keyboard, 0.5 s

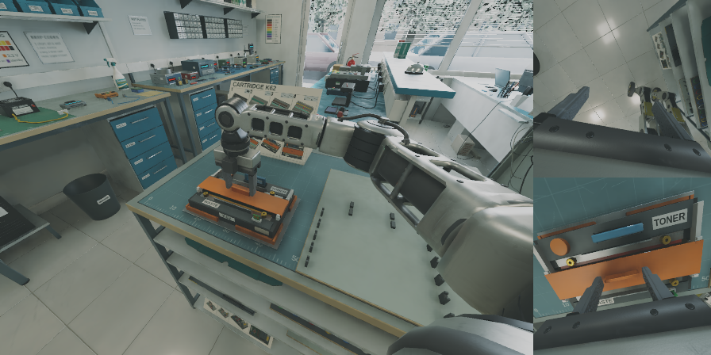R -74 346 413, 0 100 0, 91 0 -42, 68. L -478 207 14, 0 100 0, 91 0 42, 110. Base. Head -25 37. Camera 428, 0 60 80, 100 0 0

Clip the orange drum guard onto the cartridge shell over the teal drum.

R> d7 r78 s40 z16
